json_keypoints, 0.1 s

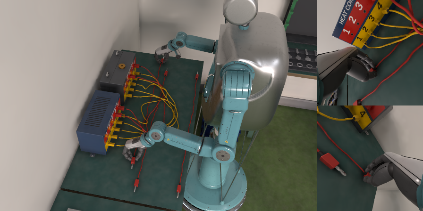R 417 -420 797, 0 -21 -98, 100 0 0, 11, tips 15 35 124, 24 60 125, 7 61 125. L 417 298 797, 1 20 -98, -100 0 -1, 12, tips 15 -32 124, 24 -59 125, 6 -60 125. Base. Camera 181 1093 2048, 11 -67 -73, -98 -19 3
{"right": {"points": [416.4, -395.1, 914.2, 401.5, -420.3, 796.9, 432.4, -420.3, 797.0], "thumb": [15.3, 34.5, 124.1], "index": [24.0, 60.2, 125.5], "middle": [6.6, 60.7, 125.0]}, "left": {"points": [416.6, 273.2, 914.2, 401.4, 297.7, 796.7, 433.4, 297.6, 796.9], "thumb": [15.4, -32.2, 124.0], "index": [23.9, -58.8, 125.4], "middle": [6.4, -59.6, 125.0]}, "base": [0.0, 0.0, 0.000]}

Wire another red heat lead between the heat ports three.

{"right": {"points": [415.7, -395.0, 915.2, 405.9, -420.3, 797.9, 425.9, -420.3, 797.9], "thumb": [16.9, 47.2, 120.4], "index": [22.9, 53.1, 123.6], "middle": [5.6, 55.3, 123.2]}, "left": {"points": [415.3, 273.0, 913.2, 405.3, 297.8, 795.8, 425.3, 297.7, 795.8], "thumb": [16.5, -46.2, 120.0], "index": [22.9, -52.8, 123.4], "middle": [6.4, -53.6, 123.0]}, "base": [0.1, 0.0, 0.000]}
